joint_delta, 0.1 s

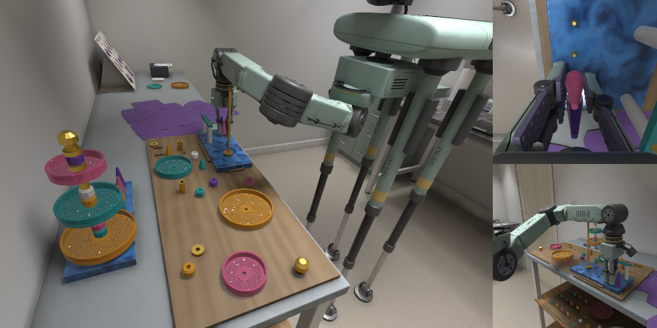R joints -28 108 79 117 69 91 -2, 569 -234 56, 0 0 -100, 100 1 0, 19. Torso joints 596. Base. Camera 836 596 450, -35 -77 -53, -93 37 7

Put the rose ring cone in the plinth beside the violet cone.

R502490498502508505496490 B500500500
